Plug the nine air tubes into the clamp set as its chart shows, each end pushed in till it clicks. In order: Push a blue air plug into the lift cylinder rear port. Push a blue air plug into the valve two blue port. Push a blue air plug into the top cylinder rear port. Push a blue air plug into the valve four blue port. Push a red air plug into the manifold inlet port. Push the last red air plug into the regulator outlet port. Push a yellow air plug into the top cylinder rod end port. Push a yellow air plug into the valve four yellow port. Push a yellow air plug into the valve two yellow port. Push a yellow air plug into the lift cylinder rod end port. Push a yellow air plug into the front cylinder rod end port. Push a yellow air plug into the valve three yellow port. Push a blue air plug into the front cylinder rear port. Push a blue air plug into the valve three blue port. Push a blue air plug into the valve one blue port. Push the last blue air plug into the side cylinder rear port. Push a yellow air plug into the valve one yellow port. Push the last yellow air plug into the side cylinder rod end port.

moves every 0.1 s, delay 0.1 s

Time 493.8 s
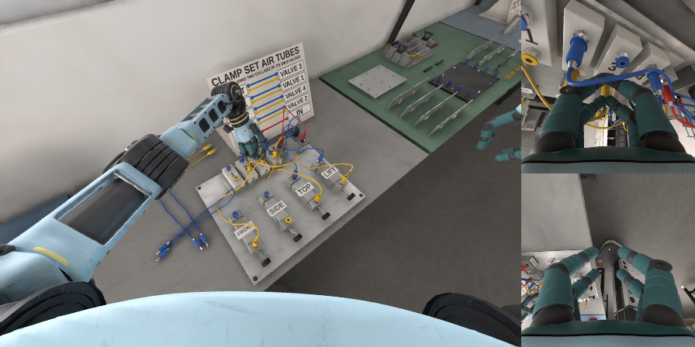C558 R639596326488599492553500415025t519480631i519521631m481520631r481479631e622549257 L498643359539588474551503586000t519502630i519494633m481490631r481502631e450580304 E502557

Lt500499496i500511491m500512493r500494493
Lt500513500i500492498m500495499r500512500
Lt500513501i500489499m500492500r500515500
Lm500490501r500515501
Li500493501m500492501r500512501
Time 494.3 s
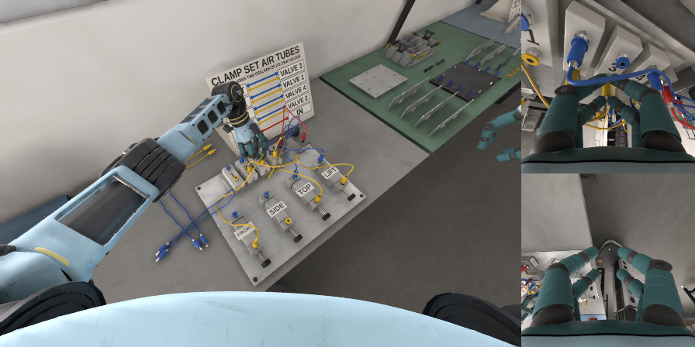C558 R639596325488599492553500415025t519480631i519521631m481520631r481479631e622549256 L498642359538589474551504586006t519512630i519490630m481488630r481510630e449581302 E502557

Lm500497500
Lm500501500r500505500
Lm500502500r500503500
Lr500501501
hold
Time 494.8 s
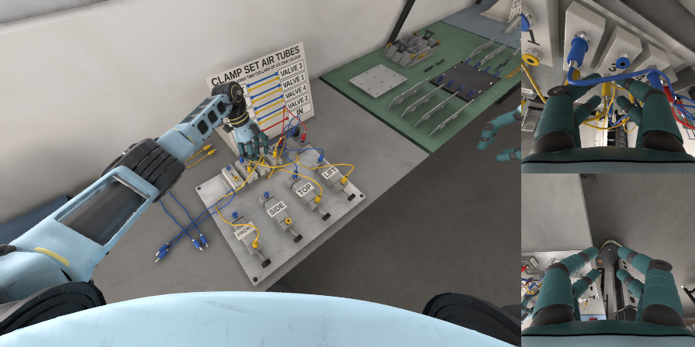C558 R639596325488599492553500415025t519480631i519521631m481520631r481479631e622549256 L498642359538589474551503586017t519517631i519483631m481482631r481521631e449581302 E502557

Lr500499501
Lr500499500
Lr500498500
Lr500498500
Lr500498500
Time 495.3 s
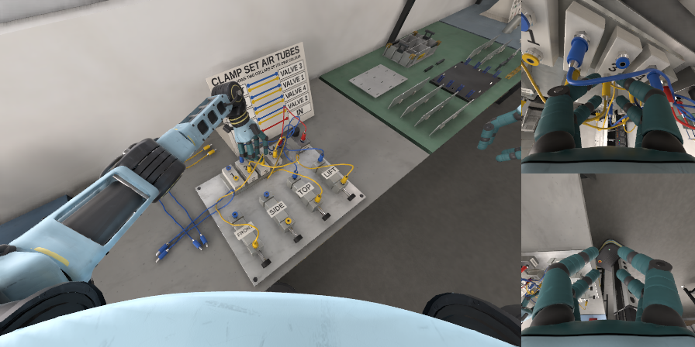C558 R639596325488599492553500415025t519480631i519521631m481520631r481479631e622549256 L498642359538589474551503586017t519517631i519483631m481483631r481518631e449581302 E502557

L498499496
Lr500499500
hold
hold
L499499498
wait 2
L496494495t500502500i500498500m500498500r500503500
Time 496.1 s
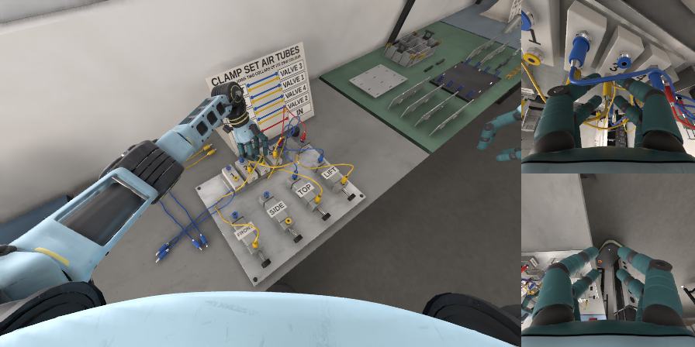C558 R639596325488599492553500415025t519480631i519521631m481520631r481479631e622549256 L498642358538589474551503586017t519517631i519483631m481483631r481516631e448582302 E502557

L493486492r500504500
L486472491501499501500t500502500i500498500e478514495
L480460491501497503500t500505500i500494500m500495500r500505500
L475458491504491509500t500508500i500492500m500492500r500507500
L473463487506484514500m500493500
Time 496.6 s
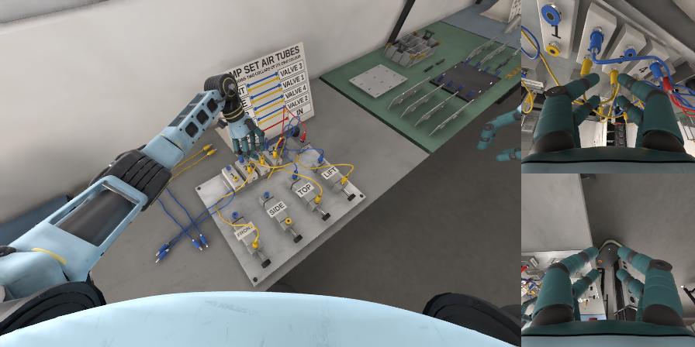C558 R639596325488599492553500415025t519480631i519521631m481520631r481479631e622549256 L494633356536590476549503587025t519521631i519480631m481480631r481521631e441587300 E502557

L472472480508480519500t500504500r500504500
L470478472507478521500e464507490
L467483465506477523500e459497493
L463487460504477523500e456487496
L460490456503478523500e456480497
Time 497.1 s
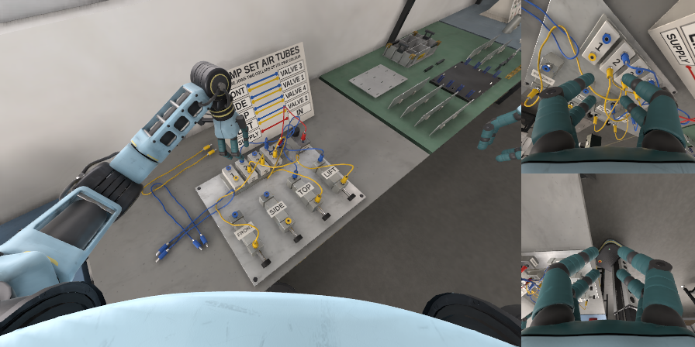C558 R639596325488599492553500415025t519480631i519521631m481520631r481479631e622549256 L480622346511599497518501598036t519526631i519474631m481474631r481526631e421590296 E502557

L458493452501478523500e458474498
L455496449499478524500e462471498
L453499448497477524500e466470497
L452502447495477524500e470471496
L452505447494477524500e474469496
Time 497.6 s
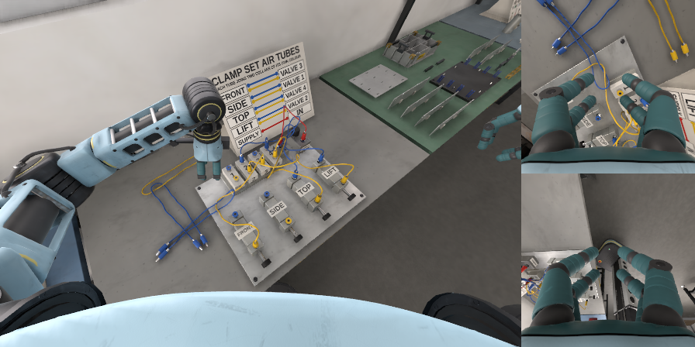C558 R639596325488599492553500415025t519480631i519521631m481520631r481479631e622549256 L461620326479598497486500599036t519526631i519474631m481474631r481526631e405579294 E502557

L453508448493477524500e478469497
L454511450492477523500e483472497
L456515452490477523500e486478497
L459518456488477522500e491484498
L463521460487477521500e496492499
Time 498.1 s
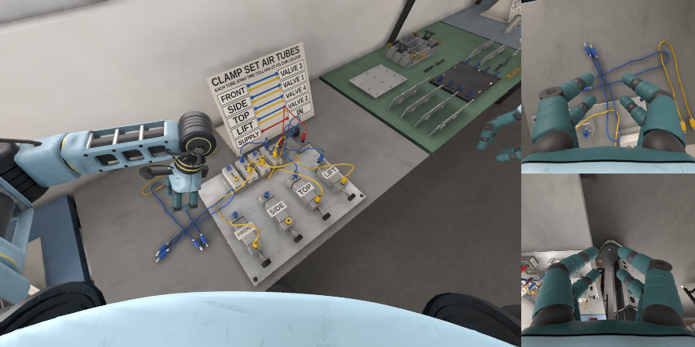C558 R639596325488599492553500415025t519480631i519521631m481520631r481479631e623549257 L444625307455587479458500591036t519526631i519474631m481474631r481526631e398570293 E502557

L466523465486477521500e501495502
L471526470485477520500e505498505
L474528474484477519500e509498508
L478533478486480515500e512502509
L481536482488484512500e514502510
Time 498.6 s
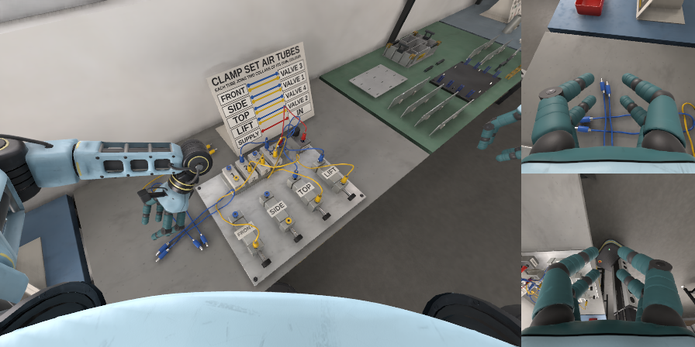C558 R639596325488599492553500415025t519480631i519521631m481520631r481479631e623549257 L431635293445564446431501572036t519526631i519474631m481474631r481526631e398567294 E502557

L486536487493490507500e516506510
L491531492e512505507
L496520496
hold
hold
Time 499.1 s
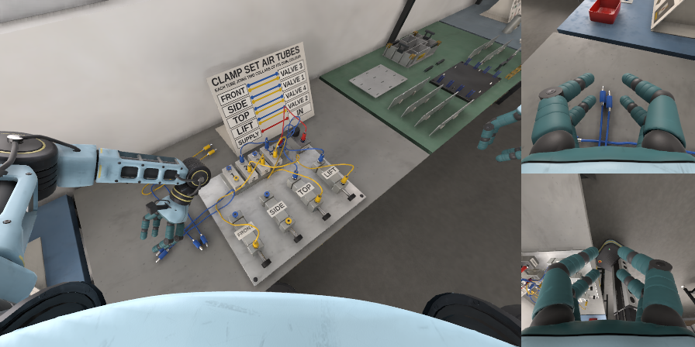C558 R639596325488599492553500415025t519480631i519521631m481520631r481479631e623549256 L427647289446554435423500563036t519526631i519474631m481474631r481526631e403569297 E502557

hold
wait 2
L499500500
L499501501
hold
hold
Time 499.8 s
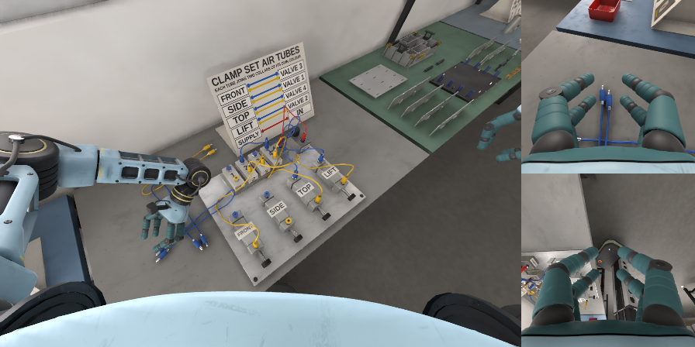C558 R639596325488599492553500415025t519480631i519521631m481520631r481479631e623549256 L427648290447554435423500564036t519526631i519474631m481474631r481526631e403570297 E502557

hold
L498505505
L496511512
L495516517500501500500
L494519518
L495521513
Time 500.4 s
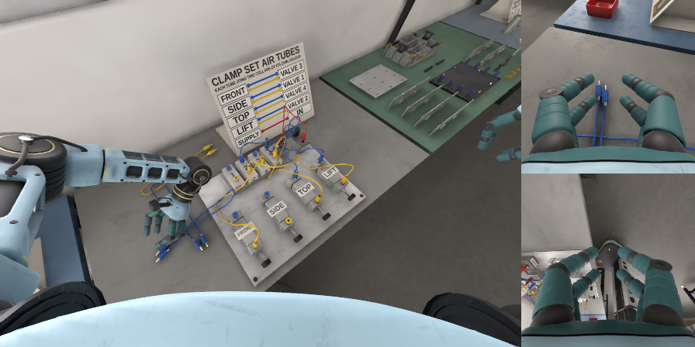C558 R639596325488599492553500415025t519480631i519521631m481520631r481479631e623549257 L426650293447554435423500564036t519526631i519474631m481474631r481526631e406571298 E502557

L497522506
L499521501
L499517499
L499512499
L499508499
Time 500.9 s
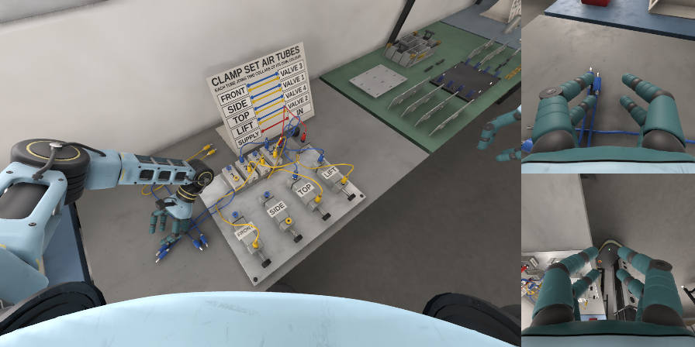C558 R639596325488599492553500415025t519480631i519521631m481520631r481479631e623549256 L425659296446554435423500564036t519526631i519474631m481474631r481526631e411576299 E502557

L502505497
L504502495
L506501493
L507501492t500499500m500500501
L504501490500500499500t500495499i500507499m500506499r500492499
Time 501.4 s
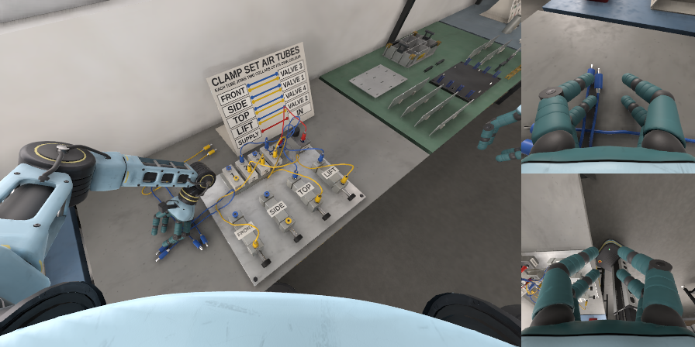C558 R639596325488599492553500415025t519480631i519521631m481520631r481479631e622549257 L427661295446554436423500564036t519526631i519474631m481475631r481528631e412577299 E502557

L500501489t500489497i500516496m500515496r500482496
L497502488t500480493i500529489m500527489r500469488
L496502488t500476489i500535482m500533482r500463481
L496501491t500505502i500492503m500491503r500506502
L498500495m500482506r500515506
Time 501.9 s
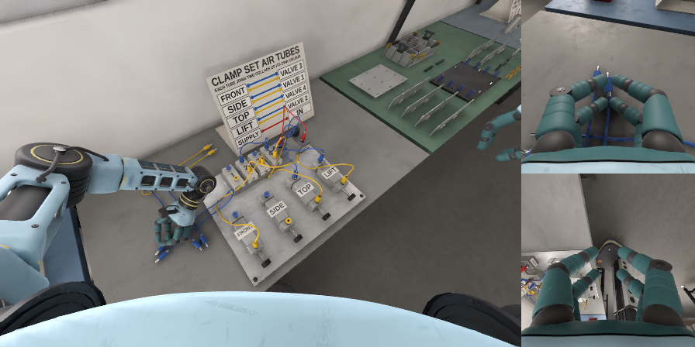C558 R639596325488599492553500415025t519480631i519521631m481520631r481479631e623549256 L427661291446555436424500564000t519508625i519497624m481495625r481508625e410578298 E502557

Lt500512505m500479507r500518506
Lm500482505r500517505
Lm500486504r500514504
Lr500511503
hold
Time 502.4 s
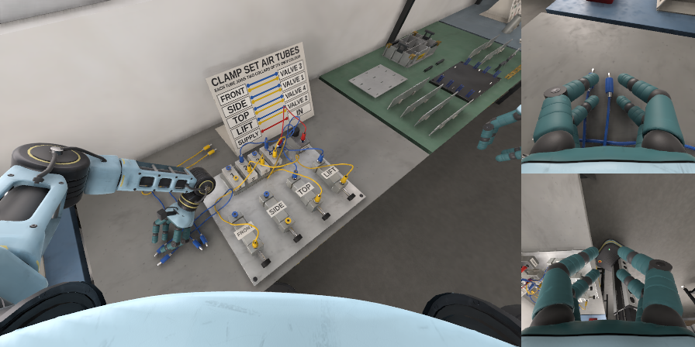C558 R639596325488599492553500415025t519480631i519521631m481520631r481479631e622549257 L427661291446554436424500564025t519521631i519480631m481477631r481522631e409577298 E502557

Lm500494501
Lr500506501
Lm500496500
L497503498t500499500i500502499m500503499r500497499
L495503497t500495499i500508498m500512497r500489497
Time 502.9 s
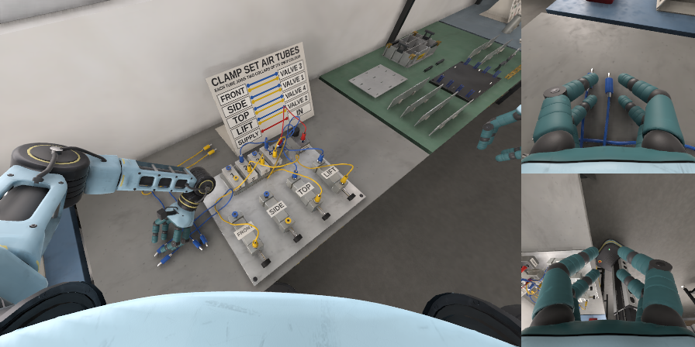C558 R639596325488599492553500415025t519480631i519521631m481520631r481479631e622549257 L427661291446554436423500564025t519521631i519479631m481475632r481523632e409577298 E502557

L494503495t500491498i500514496m500518495r500483495
L493503495t500489496i500518493m500523492r500479492
Lt500492497i500512496m500516495r500486495
L496501498t500492497i500511496m500513495r500488495
Lm500510497r500490497
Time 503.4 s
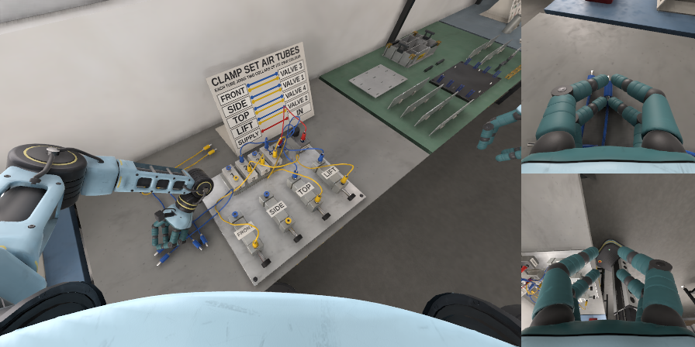C558 R639596325488599492553500415025t519480631i519521631m481520631r481479631e622549257 L425661290446555436423500564000t519510628i519495626m481491627r481508627e408577297 E502557

Lt500495499i500506498m500511496
Lt500495499i500507498m500512496r500489496
Lt500494498i500507497m500512495
Lt500494498i500508497m500513495r500488495
Lt500493497m500513494
Lr500487494
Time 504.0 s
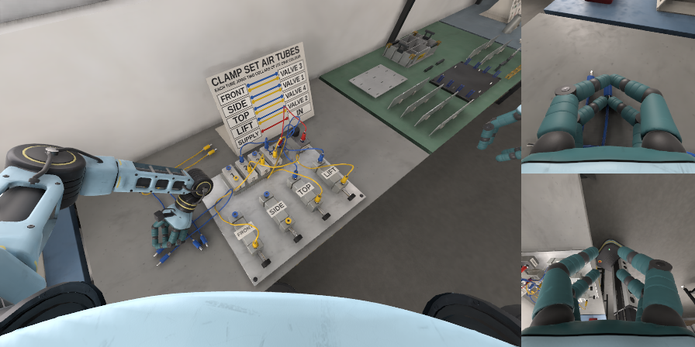C558 R639596325488599492553500415025t519480631i519521631m481520631r481479631e622549256 L425661290446555436423500564000t519508628i519496627m481492628r481507628e408577297 E502557

Lt500493498i500509496
Lr500487494
Lm500514494
Lt500493497i500510495r500487494
Lt500492497m500514494
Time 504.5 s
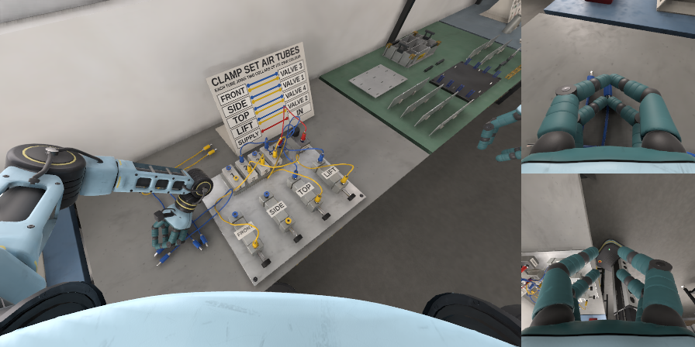C558 R639596325488599492553500415025t519480631i519521631m481520631r481479631e622549256 L425661290446555436423500564000t519508629i519496627m481492628r481506628e408577297 E502557

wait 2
Li500511495m500515494r500486494
hold
Lt500492496m500515493
hold
Lt500493497i500509496m500513494r500488494
Lt500497499i500503499m500507498r500494498
Lt500498500i500502500m500505499r500495499
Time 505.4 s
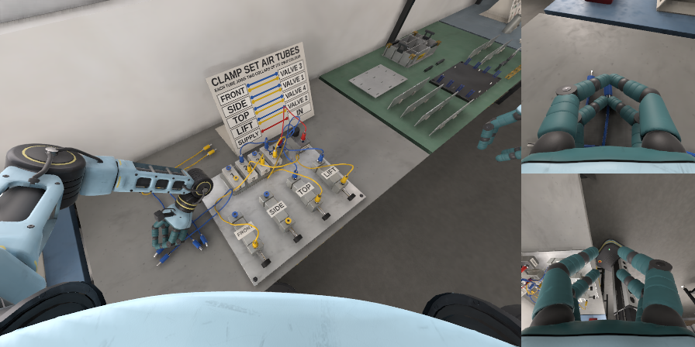C558 R639596325488599492553500415025t519480631i519521631m481520631r481479631e622549256 L425661290446555436423500564000t519507629i519496628m481493629r481506629e408577297 E502557

Lt500497499i500504499m500506498r500494498
L498502498t500495499i500506498m500508497r500492497
Lt500494498i500508497m500510496r500490496
Lt500493497i500509496m500511495r500489495
Lt500492496i500510495m500513494r500487494
Lt500491496i500511494m500514493r500486493
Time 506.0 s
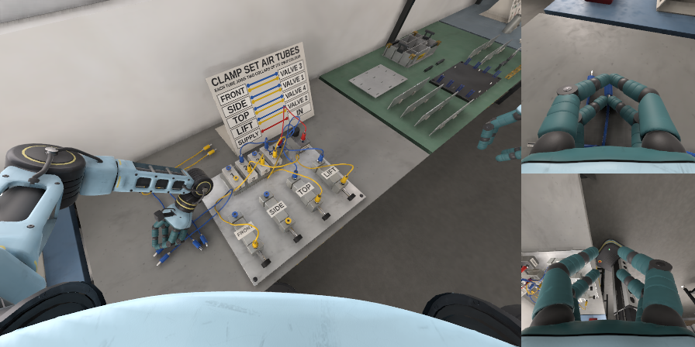C558 R639596325488599492553500415025t519480631i519521631m481520631r481479631e622549256 L425661290446555436423500564000t519507630i519496629m481493630r481507630e408577297 E502557

Lt500491496i500513494m500515493r500485493
L498500498t500490495i500514493m500517492r500484492
L498495498
L498488498r500484492
L499479499
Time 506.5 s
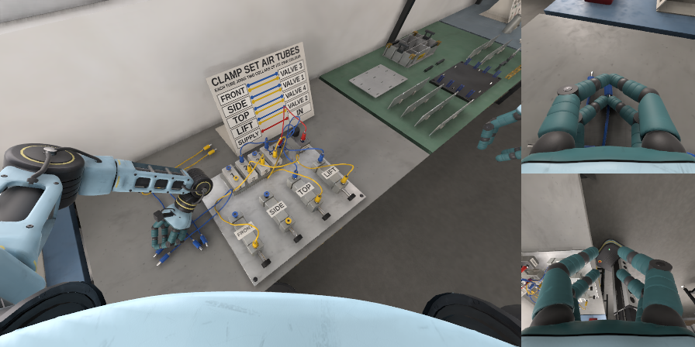C558 R639596325488599492553500415025t519480631i519521631m481520631r481479631e623549256 L425660289446555436424500564000t519507630i519496629m481493630r481507630e407576297 E502557

L500478499
L500484499t500498501i500501502m500497501r500503501
hold
Lm500498501
Lt500495500i500505500
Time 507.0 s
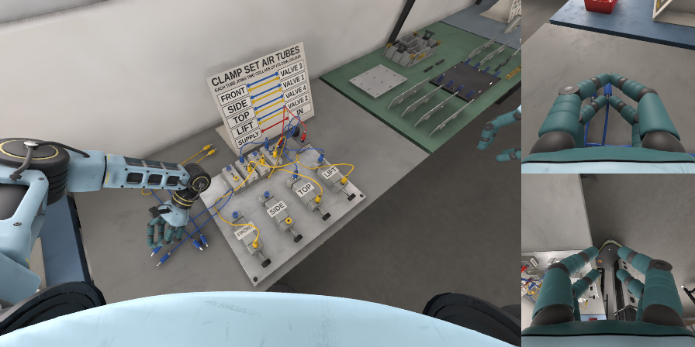C558 R639596325488599492553500415025t519480631i519521631m481520631r481479631e622549256 L425654290446555436423500564000t519508632i519494631m481491631r481509631e405573297 E502557

Lt500494499
Lt500493499
Lt500493497i500509496m500507498r500494498
Lt500492496i500511494m500511496r500490497
Lt500496497i500506496m500505498r500496499
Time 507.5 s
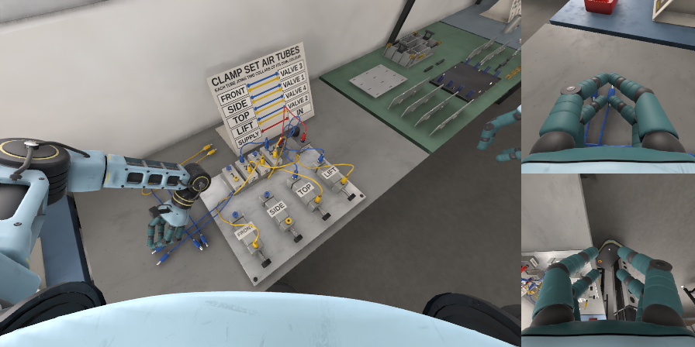C558 R639596325488599492553500415025t519480631i519521631m481520631r481479631e623549256 L425654290446554436423500564000t519506633i519494633m481493631r481508630e405573297 E502557

Li500505497m500503499
Li500506497m500503499r500497499
Li500506497
L499497499t500499498i500502498m500501499r500500499
L499494499t500502499i500498499m500499500r500501500
L499492499t500514500i500485500m500487501r500512501
L499492499t500514500i500485500r500512501
L499494499m500489500
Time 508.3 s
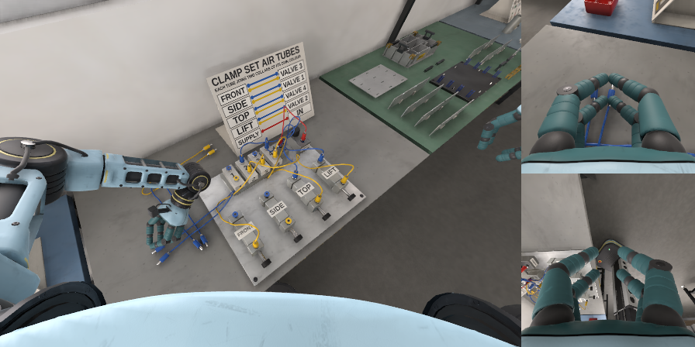C558 R639596325488599492553500415025t519480631i519521631m481520631r481479631e623549256 L425652289446555436423500564009t519513631i519488631m481489631r481512631e404572296 E502557

hold
Lt500501500i500498500
hold
Lm500499500
Lt500499500i500501500
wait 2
L498503499500505500500t500499499i500503499m500502499r500497499
L498506500500511500500t500494498i500509497m500509497r500490497
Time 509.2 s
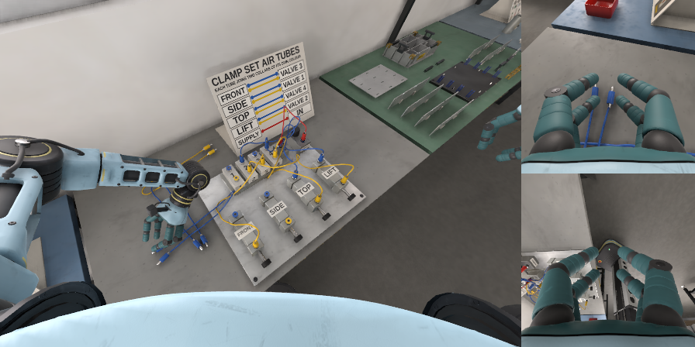C558 R639596325488599492553500415025t519480631i519521631m481520631r481479631e623549256 L425651289446554436423500564024t519520631i519480631m481480631r481520631e404571296 E502557

L498509500500515500500t500498499i500504499m500503499r500496499
L498510500501515500500t500494499i500509497m500509498r500491497
L498514499501511500500t500501502i500498502m500498502r500503502
L499518499t500498500i500504499m500503499r500496499
L499519499t500502501i500496502m500496502r500505502
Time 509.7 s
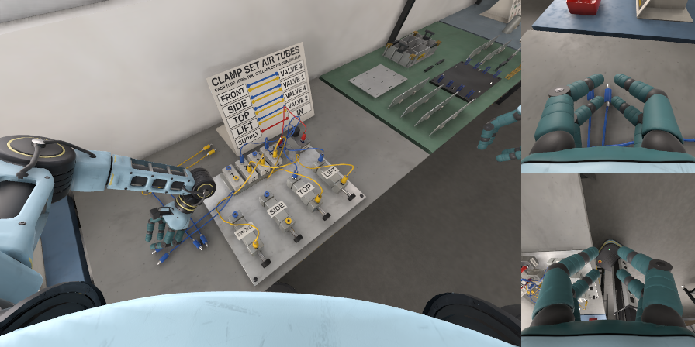C558 R639596325488599492553500415025t519480631i519521631m481520631r481479631e622549256 L424654290436554446435500576012t519515630i519487629m481487629r481512629e407573298 E502557

L499517499i500497501
L499512499
L499507499
L499503499
hold
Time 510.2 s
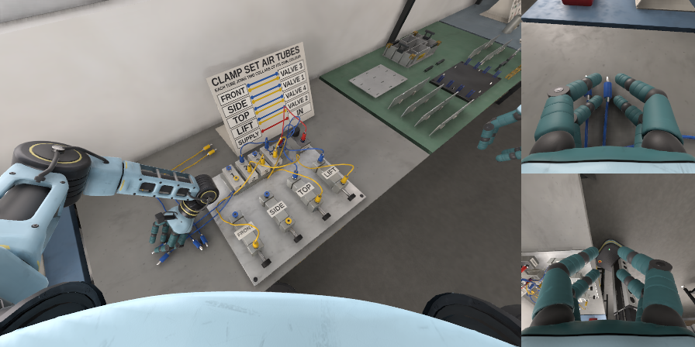C558 R639596325488599492553500415025t519480631i519521631m481520631r481479631e622549256 L424661290435554447437500577017t519517631i519484631m481484631r481516631e410577298 E502557

Lm500499500r500501500
hold
Lm500498500
hold
Lt500496500i500504500m500504500r500496500
hold
Lt500496500i500505500
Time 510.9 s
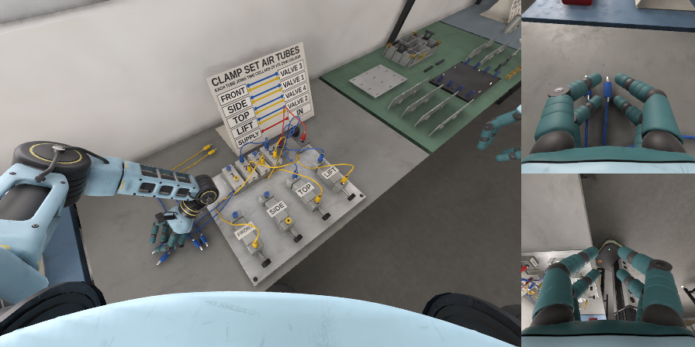C558 R639596325488599492553500415025t519480631i519521631m481520631r481479631e622549257 L424661290435554447437500578013t519514631i519486631m481484631r481515631e410577298 E502557

Lt500496500i500505500m500505500r500495500
Lt500496500i500504500m500505500r500495500
Lt500496500i500505500m500505500
L498502500t500496500i500505500m500506499r500495500
Lt500496500m500507499r500495500
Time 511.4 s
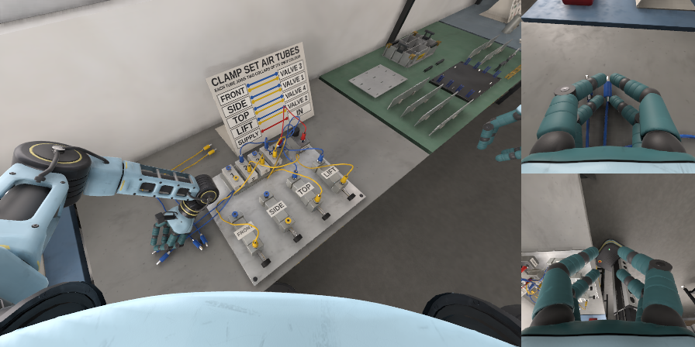C558 R639596325488599492553500415025t519480631i519521631m481520631r481479631e622549257 L424661290435555447437500578000t519509631i519492631m481486632r481509631e409577298 E502557

Lt500496500i500504500r500495500
Lt500496500r500496500
Lt500495500i500506500m500507499r500495500
Lt500494500r500495500
L497499500t500497499i500504498m500504498r500497499
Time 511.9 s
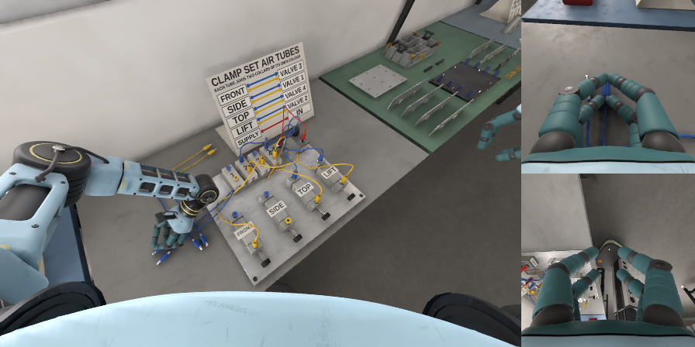C558 R639596325488599492553500415025t519480631i519521631m481520631r481479631e622549257 L424661290435555447437500578000t519506632i519493633m481487632r481505632e409577298 E502557

L497495499t500493497i500511495m500512496r500491496
L497488499t500489495i500516492m500517493r500486493
L499479499t500489495i500517492m500518493r500485493
L500478499t500488494i500518491m500518492r500484492
L500485498t500488494i500520490m500519491r500482491
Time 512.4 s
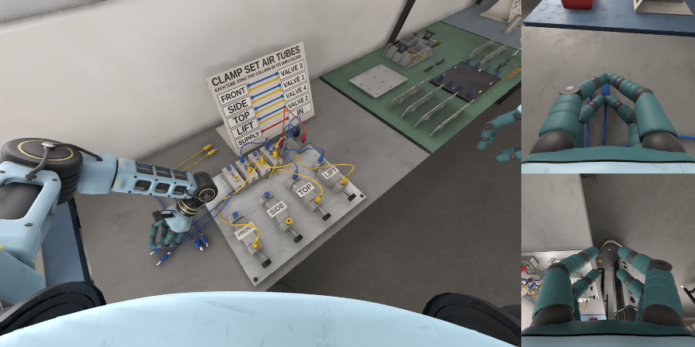C558 R639596325488599492553500415025t519480631i519521631m481520631r481479631e623549256 L424656290435555447437500578000t519504632i519493632m481489632r481504632e408575298 E502557

L499493499t500487493i500521489m500520490r500481490
L499498499t500488494i500519491m500518492r500484492
Lt500492496i500513494m500511495r500490495
hold
Li500513494
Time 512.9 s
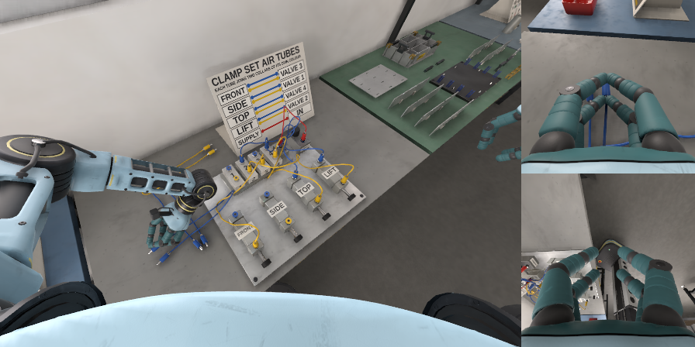C558 R639596325488599492553500415025t519480631i519521631m481520631r481479631e623549256 L424654290435555447437500578000t519504632i519493633m481490632r481503632e407573298 E502557

hold
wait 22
L499492499
L499482499
L501464500
L503449501500501499500e487472499
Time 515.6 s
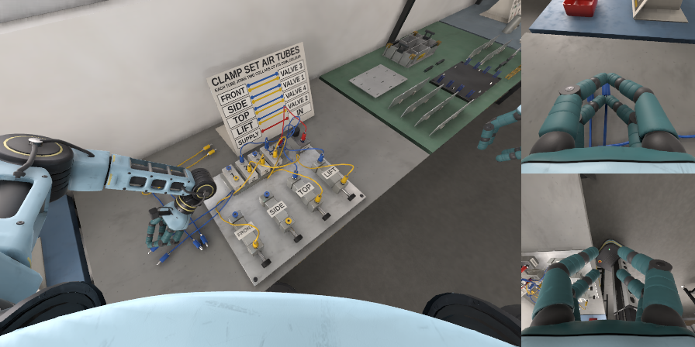C558 R639596325488599492553500415025t519480631i519521631m481520631r481479631e622549256 L424651290435555447437500577000t519504632i519493633m481490632r481503632e406571298 E502557

L509443502504504495500e484465497
L513445503507507490500e485461496
L517454503511510485500e485459494
L518464504512511482500
L521472505512512481500
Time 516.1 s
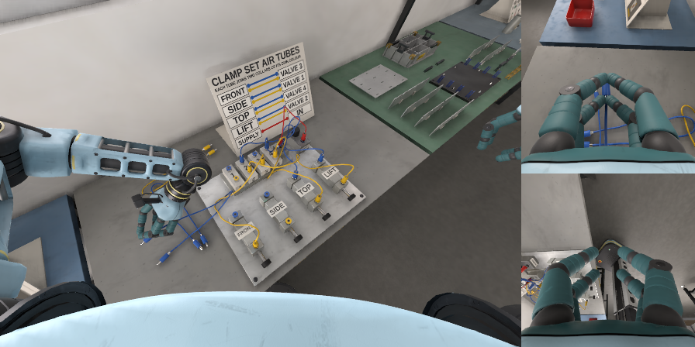C558 R639596325488599492553500415025t519480631i519521631m481520631r481479631e623549256 L428631291438565456442500582000t519504632i519493633m481490632r481503632e399557296 E502557

L523477506512512480500
L526481510511512479500
L529483513511512478500
L532486518510512478500
L534488521510512478500
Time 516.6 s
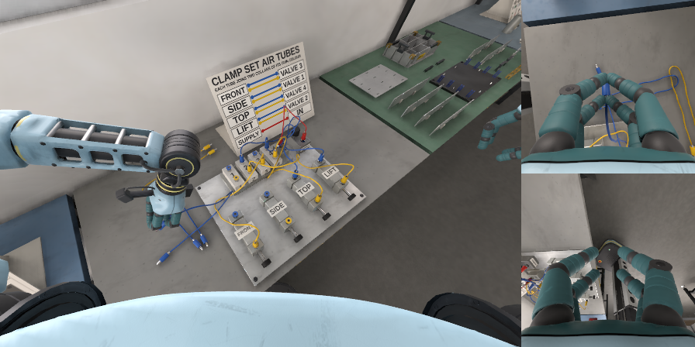C558 R639596325488599492553500415025t519480631i519521631m481520631r481479631e623549257 L439621295454586479457500590000t519504632i519493633m481490632r481503632e394549292 E502557

L536492522509513477500
L536494522508513476500
L535497520507513476500
L533499517506512476500
L530501514506512475500
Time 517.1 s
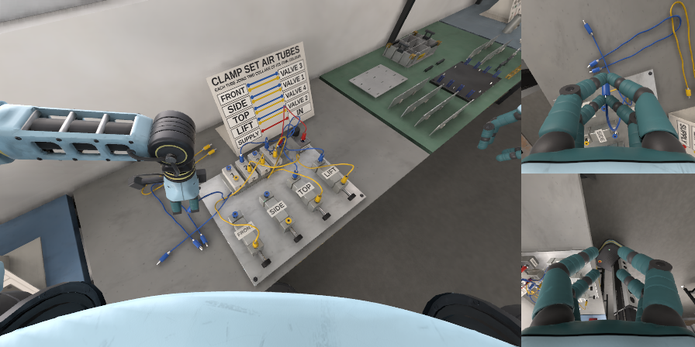C558 R639596325488599492553500415025t519480631i519521631m481520631r481479631e622549257 L455618305482598495475500597000t519504632i519493633m481490632r481503632e392548290 E502557

L528503512505512475500
L524505508504512475500
L522507505503513475500
L519509500502513474500
L517513497502512475500
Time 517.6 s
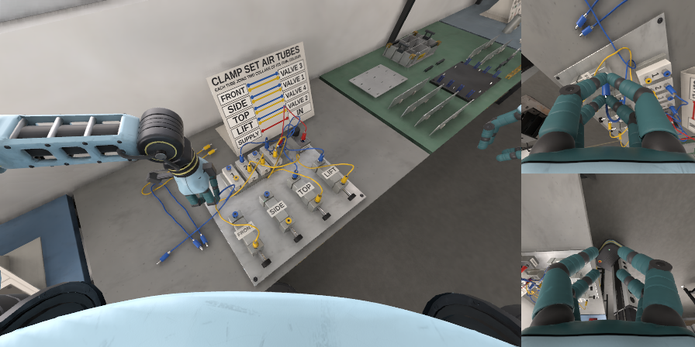C558 R639596325488599492553500415025t519480631i519521631m481520631r481479631e623549257 L468619309516599501492500600000t519504632i519493633m481490632r481503632e387552285 E502557

L514520496501509480500
L511527496501506486500
L507528497
L504525498
L501516499
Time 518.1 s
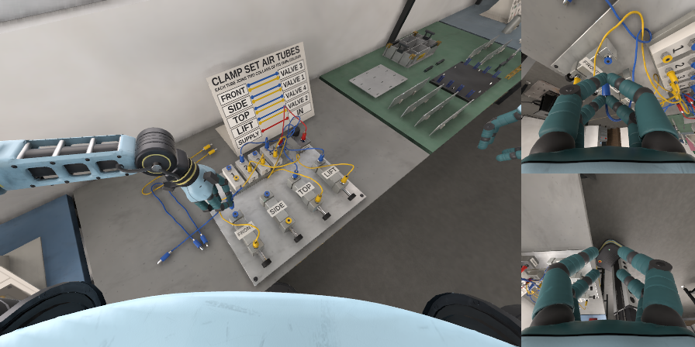C558 R639596325488599492553500415025t519480631i519521631m481520631r481479631e623549257 L475627309541591498505500600000t519504632i519493633m481490632r481503632e384558281 E502557

L499508499500500499500
hold
hold
hold
hold
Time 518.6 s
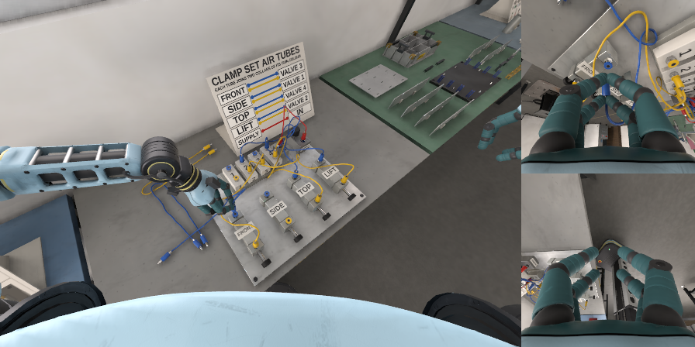C558 R639596325488599492553500415025t519480631i519521631m481520631r481479631e623549257 L475632309542591498505500600000t519504632i519493633m481490632r481503632e384560281 E502557

hold
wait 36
L499501499
L499507500502500499500
L498514501504500498500
L498517501504500497500
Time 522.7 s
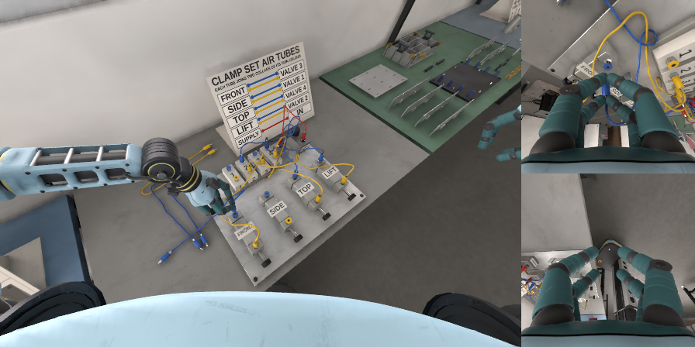C558 R639596325488599492553500415025t519480631i519521631m481520631r481479631e622549257 L475634309543590499505498600000t519504632i519493633m481490632r481503632e384561281 E502557

L498517500
L499513500
L499511499
L499509499e502500503
L499508499
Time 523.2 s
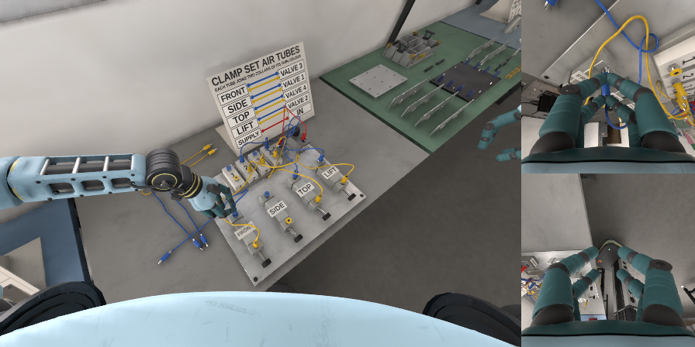C558 R639596325488599492553500415025t519480631i519521631m481520631r481479631e623549257 L475639309545589501505496600000t519504632i519493633m481490632r481503632e384563280 E502557

hold
hold
hold
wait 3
L499506498
L499512498
